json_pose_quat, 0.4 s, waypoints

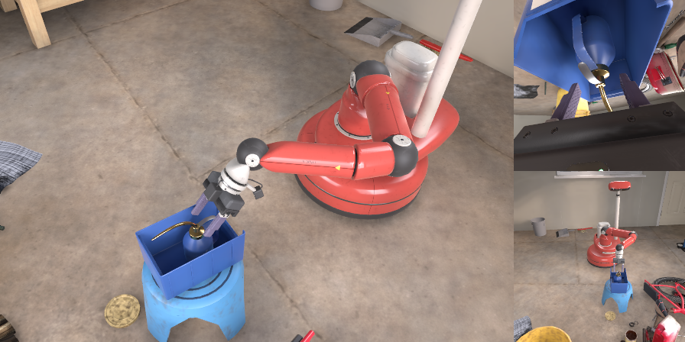R 725 48 343, 61 -12 -79, 20 98 0, 65. Camera 1078 640 1252, -46 -51 -73, -77 64 3
{"arm": {"position": [0.725, 0.048, 0.343], "rotation": [0.326, 0.093, 0.940, -0.034], "gripper": 0.065}}

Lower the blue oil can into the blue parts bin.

{"arm": {"position": [0.708, 0.052, 0.435]}}
